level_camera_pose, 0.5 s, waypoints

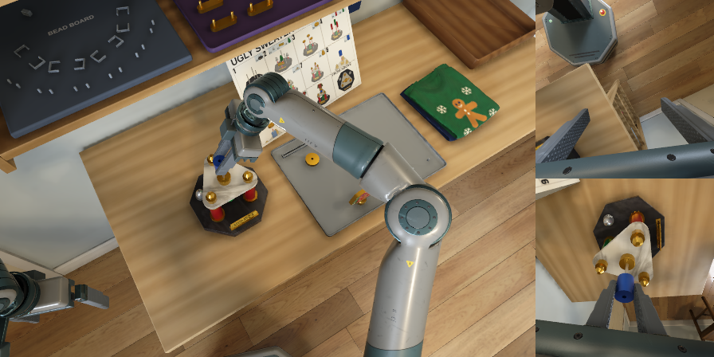R -121 820 423, -44 89 -9, 21 0 -98, 31. L -408 813 90, 0 100 0, -98 0 -19, 128. Base. Camera 1054, -1 91 42, 100 1 0
R470705356456589491521500402031 L398703272500600500402500481128 B500500500

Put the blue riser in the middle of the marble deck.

R470709355456589491521500402000
